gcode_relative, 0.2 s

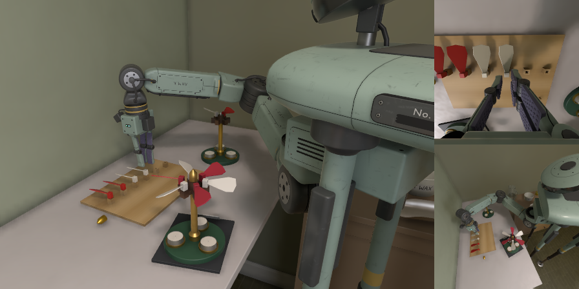R 707 135 938, -5 -4 -100, 36 -93 2, 16. Base. Camera -108 551 1362, 70 -60 -39, -65 -76 1

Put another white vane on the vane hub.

G91 G1 X-0.3 Y0.7 Z-2.6 A-0.1 B-0.2 C0.5 S16.5
